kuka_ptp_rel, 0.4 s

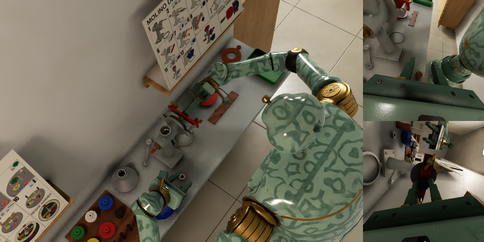R joints 64 39 -72 87 -33 53 130, 518 -28 949, 0 100 0, -43 0 90, 26. L joints 30 71 -29 127 -87 71 -77, 374 186 934, -1 -80 -61, -100 1 0, 42. Torso joints 270. Base. Camera -8 537 2315, 33 -34 -88, -79 -61 -7

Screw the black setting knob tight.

R: PTP_REL {A1 4.94, A2 1.10, A3 -7.72, A4 0.35, A5 9.04, A6 -1.73, A7 29.55}
R: GRIP(1.4)
